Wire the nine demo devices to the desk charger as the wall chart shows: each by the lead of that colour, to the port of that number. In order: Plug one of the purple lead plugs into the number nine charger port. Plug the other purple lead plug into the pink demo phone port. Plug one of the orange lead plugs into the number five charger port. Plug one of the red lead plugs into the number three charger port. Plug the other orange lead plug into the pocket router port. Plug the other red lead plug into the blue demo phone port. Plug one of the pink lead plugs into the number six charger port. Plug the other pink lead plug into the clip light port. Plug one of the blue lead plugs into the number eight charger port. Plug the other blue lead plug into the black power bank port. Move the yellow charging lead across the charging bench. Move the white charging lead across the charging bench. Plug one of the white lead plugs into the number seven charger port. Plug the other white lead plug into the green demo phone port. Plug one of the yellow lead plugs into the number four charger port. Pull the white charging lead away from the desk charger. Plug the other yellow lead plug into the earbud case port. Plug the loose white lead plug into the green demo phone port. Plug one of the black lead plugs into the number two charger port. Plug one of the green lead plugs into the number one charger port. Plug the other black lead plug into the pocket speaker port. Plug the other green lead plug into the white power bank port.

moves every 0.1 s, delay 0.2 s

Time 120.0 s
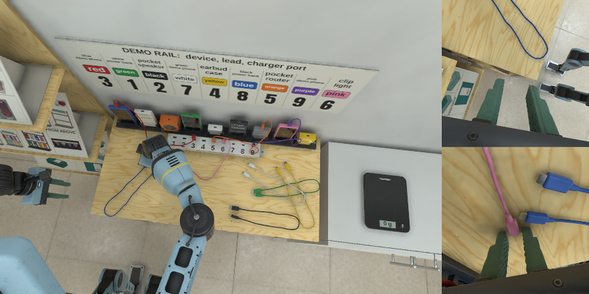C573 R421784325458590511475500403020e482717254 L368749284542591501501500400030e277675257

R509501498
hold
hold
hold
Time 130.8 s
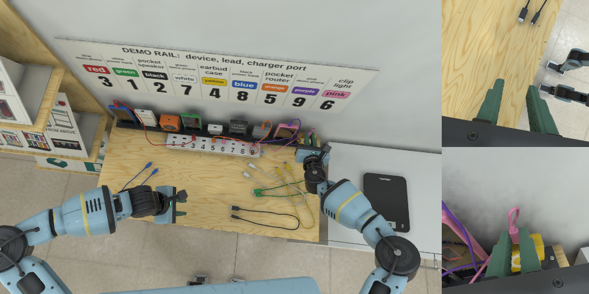C573 R584759339512541590599500487011e610699231 L468749269542591502504500400030e378674241

R500510500498500500500
hold
R500511500
hold
hold
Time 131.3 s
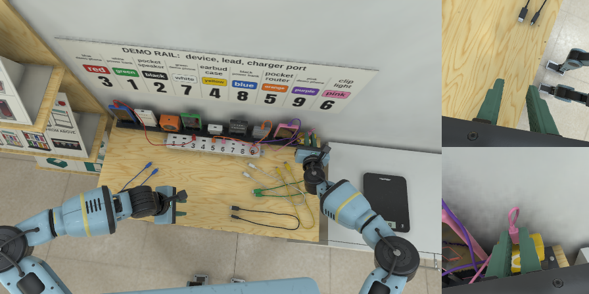C573 R584759339513540591599500486011e610700231 L468749269542591502504500400030e378674241

hold
R500512500
R500513500
R500514500
hold
R499509500
R500511500
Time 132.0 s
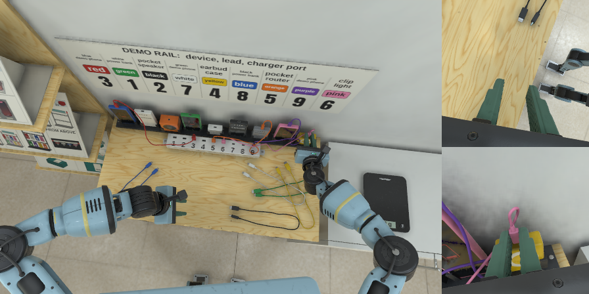C573 R584761339513540591599500486011e610701231 L468749269542591502504500400030e378674241

R500512500
hold
hold
R500504501498500500500
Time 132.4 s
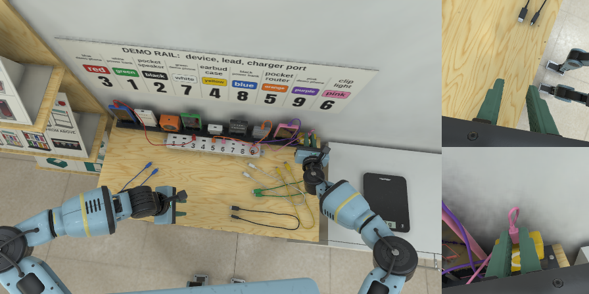C573 R584761339513540591599500486011e610701231 L468749269542591502504500400030e378674241

R500506500497500500500
R500504500
R500502500
R500501500
hold
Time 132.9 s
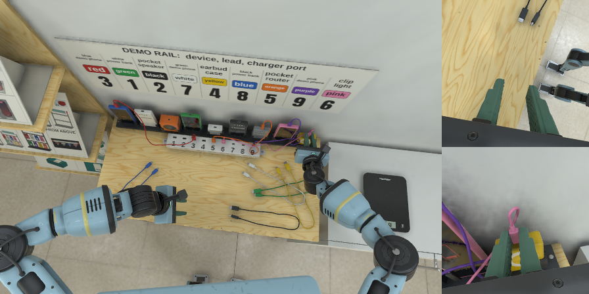C573 R584761339513541590599499486011e610700231 L468749269542591502504500400030e378674241

hold
R500501500500500500512
hold
R500501500
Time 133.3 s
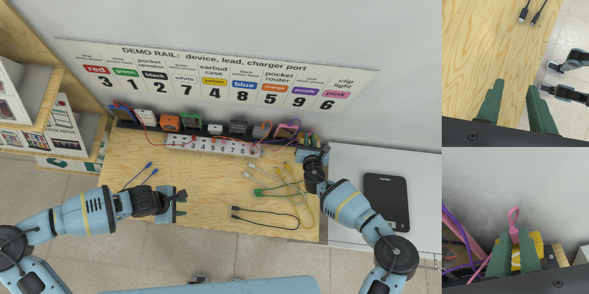C573 R584761339513542590599499486011e610700231 L468749269542591502504500400030e378674240

hold
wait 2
R496497488499500501500 L489504510500494500497
R493493475499502503500 L477508522500487500500e486512491
R493492473497508511500 L466511531500482500500e483518488
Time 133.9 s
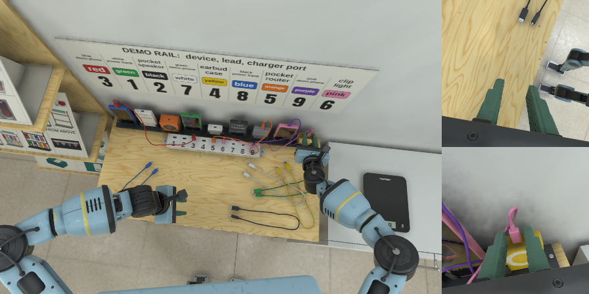C573 R583761339513542590599500486023e610700231 L468749270542591502505500400030e378674240

R494495476495515521500 L458513538500477500500e483515486
R494496477493518525500 L454514543501475500500e484518486
R494497476492519525500 L454515544501475500500e488518490
R494496475491519524500 L455520541500475500500e494512495
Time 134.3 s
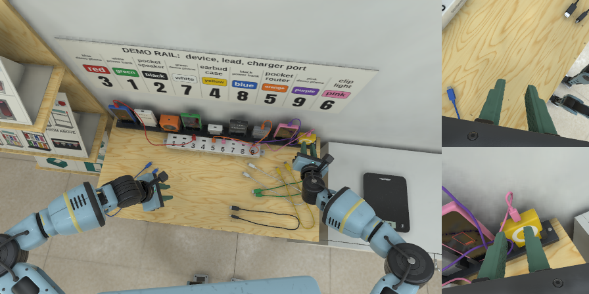C573 R580757326516552584591524467023e616697226 L449754288539591517539500408027e370683234

R494496474490519524507 L458523539500476501500
R493494475490519524500 L469529530501479501500
R493499473489519524500 L482536519501484500500
R494497472489518524500 L493531510501491500500e503517505
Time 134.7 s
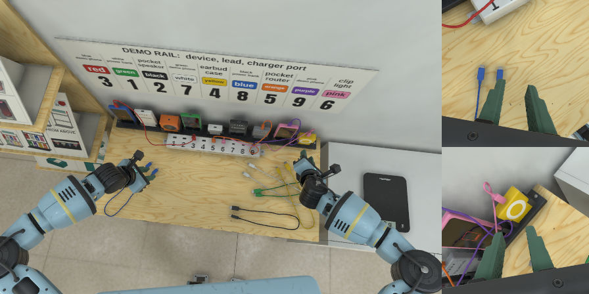C573 R578756316517567573568545443030e619695223 L433763303532591528566500425027e368686233

R495497470488518524500 L499523503
R496499468486518523500 L501513500
R498502467485517523500
R498502466485516524500
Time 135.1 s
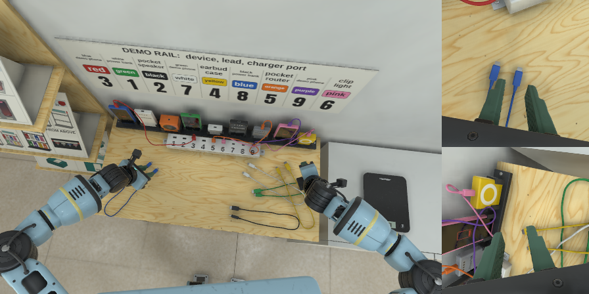C573 R575755301505584554525551418030e624694217 L430775307528591531574500433027e370693236

R499502464484515523500e515500478
R499502462483514523500e515500476
R499500462482513522500
R499500464483511520500
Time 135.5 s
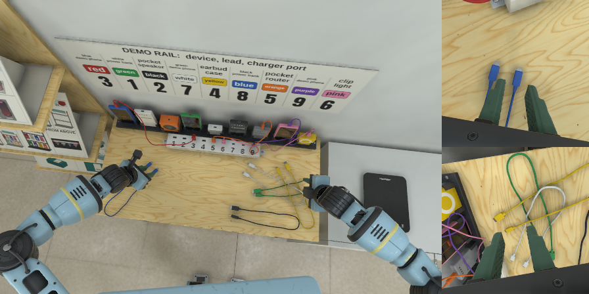C573 R574756287487592536493536407030e629694209 L430775307528591532574500433027e370693236

R499501468485508517500
R499500475488505512500
R499500482491503509500
R500500490495502505500
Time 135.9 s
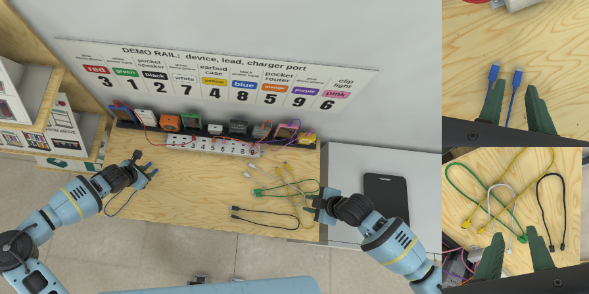C573 R573756272464592518472508404030e635696199 L430775307528591532574500433027e370693236

hold
hold
hold
L505506503
L509511506500501500500
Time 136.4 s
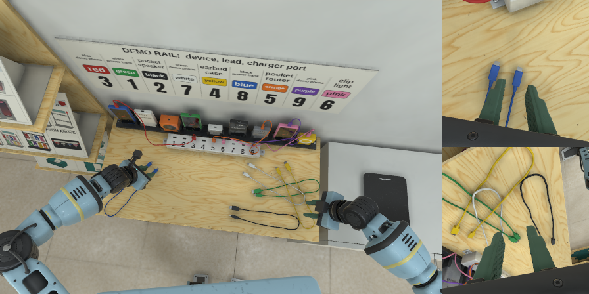C573 R573756268459590513470500405030e636697196 L430775307528591532574500433027e370693236

L508513505
L504512503
L501510501
L500507500
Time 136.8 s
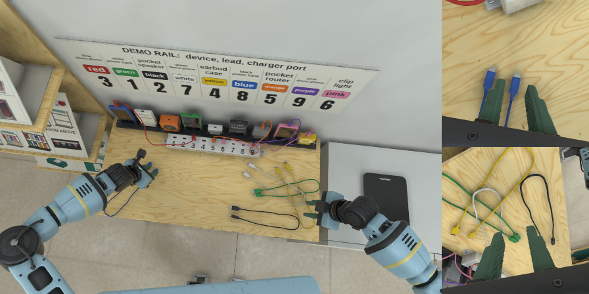C573 R573756269459590513470500405030e636697196 L433780309528591531574500432027e373696239

L500503500
hold
hold
L500501500
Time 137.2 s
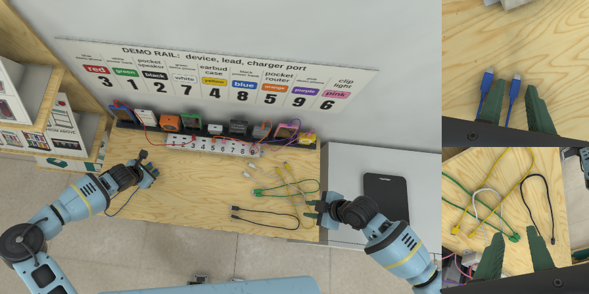C573 R573756269459590513470500405030e636697196 L433782309528591531574500433027e374697240

L500503500
L500505500
L500505500
L500504500
L500504500
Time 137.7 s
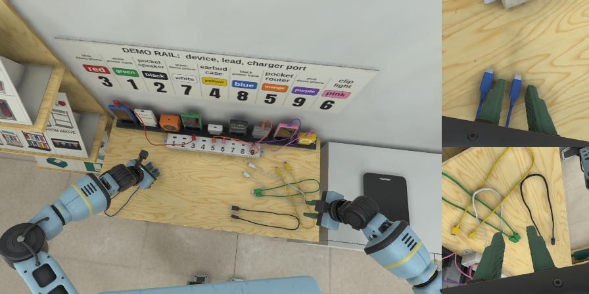C573 R573756269459590513470500405030e636697196 L433784309528591531574500433027e374697240

L500505500
L500500500
hold
hold
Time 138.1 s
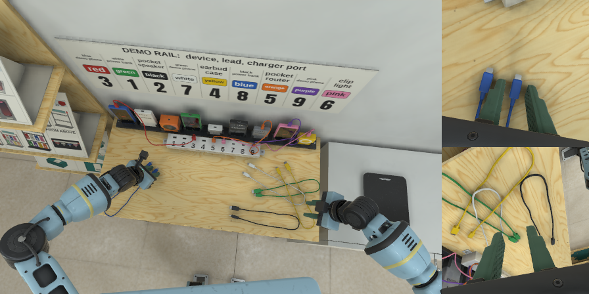C573 R573756268459590513470500405030e636697196 L433784309529591531574500433027e374698240

hold
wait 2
L501500500500500500473
hold
L500500500
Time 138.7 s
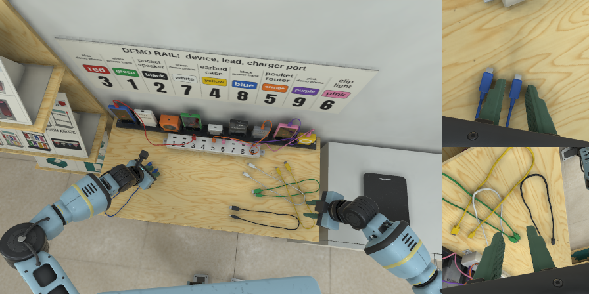C573 R573756269459590513470500405030e636697196 L433784309528591531574500433027e374698240

hold
hold
hold
L500492500500501500500
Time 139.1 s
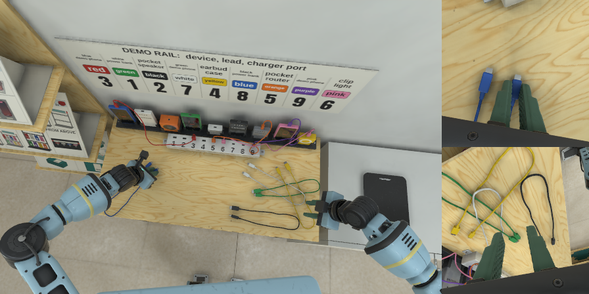C573 R573756269459590513470500405030e636697196 L433784309528591531574500433011e374698240

L500479500
L499466500502506505500
L498460501506515515500
L504459502509521520500e506473504
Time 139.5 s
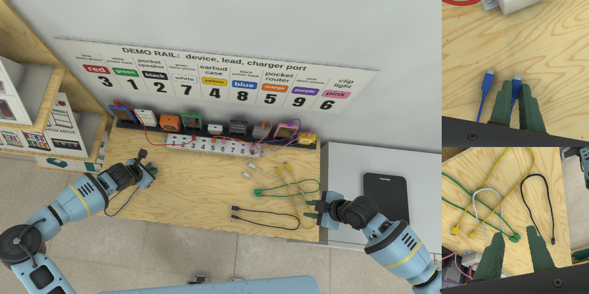C573 R573756269459590513470500405030e636697196 L433778309528591531572501431011e373696239

L513462503510522522500e513473510
L524471503510522522500
L534485503509523522500
L540494504510522522500
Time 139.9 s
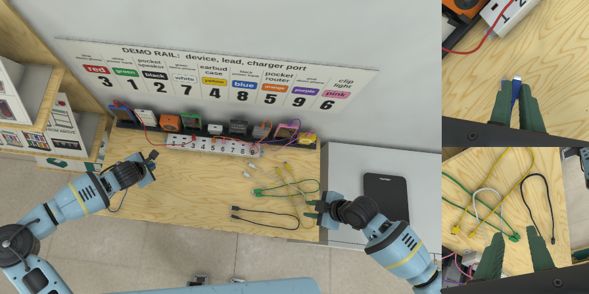C573 R573756269459590513470500405030e636697196 L437761309511592538543530415011e375686240

L543497504510522521500e544487528
L543498504510523521500
L543497503510523522500
L543498503510522521500
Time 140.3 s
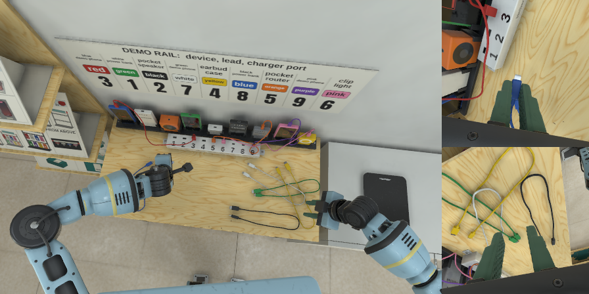C573 R573756269459590513470500405030e636697196 L454758311497586550499550414011e391680251

L543498504510522521500
L544498504510523521500
L545497503510523521500e545505510
L545497502510522521500
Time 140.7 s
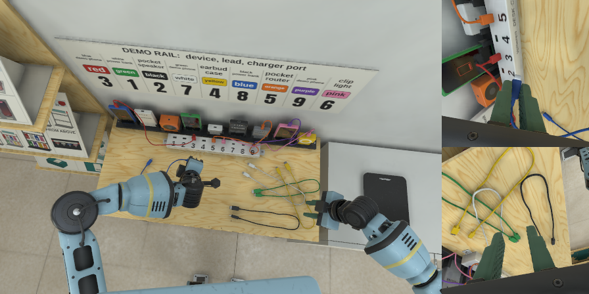C573 R573756269459590513470500405030e636697196 L476757312490573567448554434011e418677261

L545497503510522521500
L546497503510523522500e541508502
L546498502509523522500e538511500
L545502504510522521500e532517500
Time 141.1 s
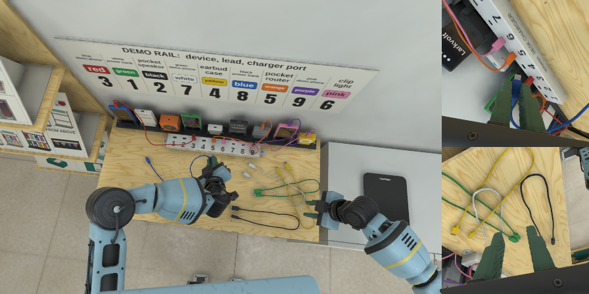C573 R573756269459590513470500405030e636697196 L494756313493561579418541461011e433678263

L545507508510523521500e528524500
L538515510509521519500e520530500
L529516512508518516500e511531500
L520519511505513512500e505532500
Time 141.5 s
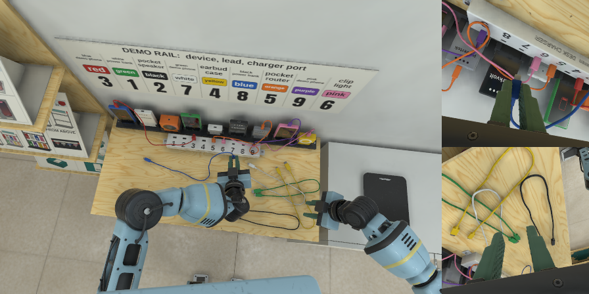C573 R573756269459590513470500405030e636697196 L515759317506546589401511501011e450689262

L514519510e505528498
L508513507501502501500
L503506503
hold
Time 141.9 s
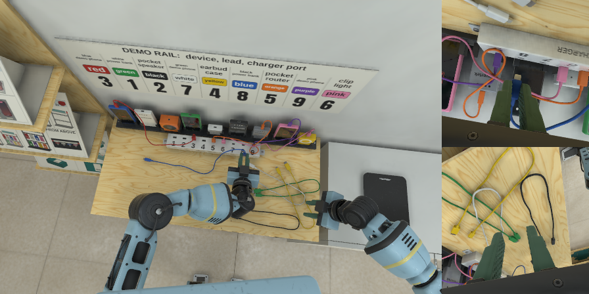C573 R573756269459590513470500405030e636697196 L522766321511543590401499513011e453700262

hold
L499500500
hold
L500500498
L502500494
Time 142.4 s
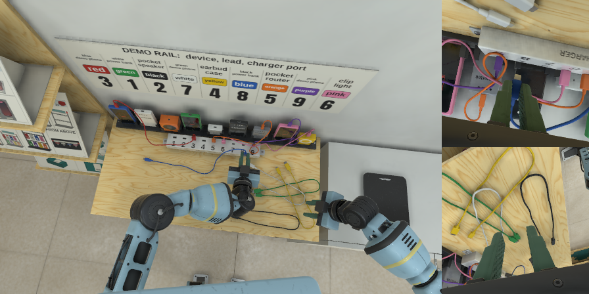C573 R573756269459590513470500405030e636697196 L522767321512542590401499513011e453700262

L502500494
L501500496
hold
hold
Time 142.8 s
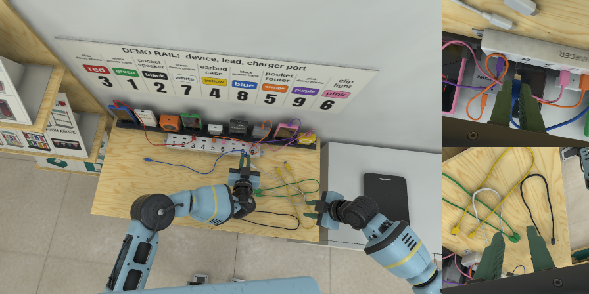C573 R573756269459590513470500405030e636697196 L522767319511542590401499513011e453700262

hold
L499502510
L499503520500499499500
L498505526
